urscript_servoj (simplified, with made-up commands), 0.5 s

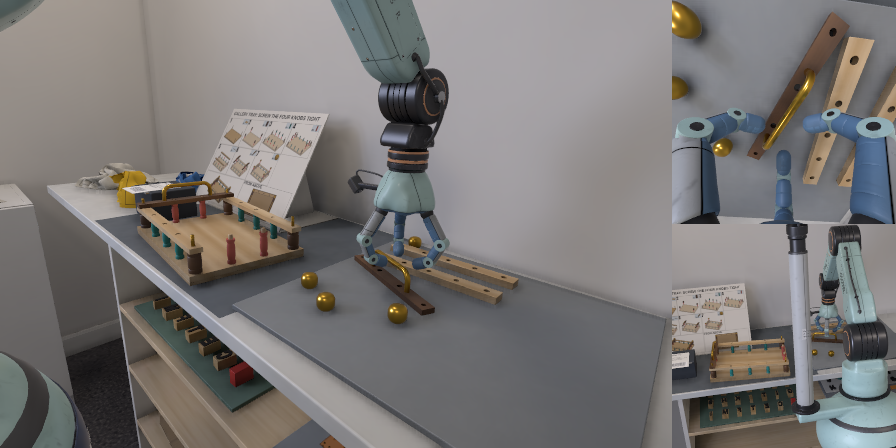R joints 5 35 96 1 41 17, 510 -43 48, 0 0 -100, 93 -38 0, 46, tips 0 -31 133, 27 15 133, -27 15 133. Torso joints 280. Base. Camera 33 -362 284, 69 66 -30, 70 -71 3
servoj([0.0799, 0.6115, 1.6835, 0.0131, 0.7152, 0.2979])
rq_move(173)
set_thumb([0.000, -0.031, 0.133])
set_index([0.027, 0.015, 0.133])
set_middle([-0.027, 0.015, 0.133])
set_torso([0.280])
set_base([0.000, 0.000, 0.0000])

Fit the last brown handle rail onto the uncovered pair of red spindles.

servoj([0.0795, 0.6645, 1.6891, 0.0146, 0.6561, 0.2961])
set_base([0.000, 0.000, -0.0001])
